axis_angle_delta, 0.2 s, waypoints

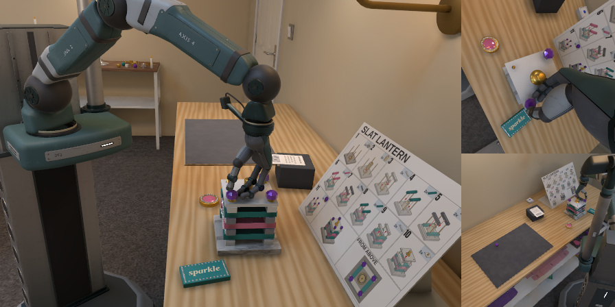R 580 210 161, -11 -59 -80, 15 79 -60, 22, tips 15 28 124, 20 65 125, 4 66 126. Base. Camera 1082 -292 545, -67 63 -39, 67 74 5

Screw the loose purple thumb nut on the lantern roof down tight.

position: -0.2 0.0 -0.1; rotation: -0.54 0.84 -0.01 0.2; gripper: 2.1; thumb: 0.0 0.2 0.0; index: 0.1 -0.3 0.0; middle: 0.0 -0.3 0.0
